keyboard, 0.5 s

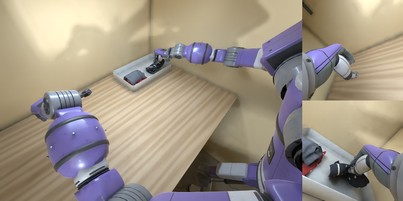R 39 514 873, -28 92 28, -64 -40 66, 0, tips 15 36 125, 21 51 126, 4 51 126, -13 47 122. L -350 421 308, -24 97 11, 88 26 -40, 35, tips 15 -22 124, 21 -72 125, 4 -72 125, -12 -72 121. Base. Camera 596, 1 72 69, 100 -2 0

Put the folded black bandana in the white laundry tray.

R> d4 f42 s4 k4 l4
